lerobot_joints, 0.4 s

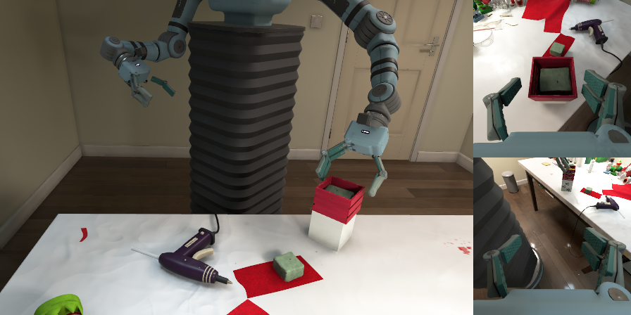R joints 20 1 76 60 -104 89, 367 -30 212, -18 83 -53, 98 21 0, 105. L joints -20 56 62 -54 22 -73, 334 578 138, 73 4 -69, 5 -100 0, 105. Torso joints 483. Camera 987 814 485, -69 -59 -42, -66 75 5
{"right_j1.pos": 20.4, "right_j2.pos": 1.4, "right_j3.pos": 76.0, "right_j4.pos": 59.7, "right_j5.pos": -104.0, "right_j6.pos": 88.6, "right_grip.pos": 88, "left_j1.pos": -20.4, "left_j2.pos": 56.0, "left_j3.pos": 61.5, "left_j4.pos": -54.0, "left_j5.pos": 22.0, "left_j6.pos": -73.0, "left_grip.pos": 88, "t1.pos": 482.6}

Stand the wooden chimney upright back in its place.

{"right_j1.pos": 20.4, "right_j2.pos": 1.4, "right_j3.pos": 76.1, "right_j4.pos": 59.6, "right_j5.pos": -104.0, "right_j6.pos": 88.6, "right_grip.pos": 88, "left_j1.pos": -35.8, "left_j2.pos": 65.8, "left_j3.pos": 72.3, "left_j4.pos": -25.1, "left_j5.pos": 14.3, "left_j6.pos": -88.5, "left_grip.pos": 88, "t1.pos": 482.6}
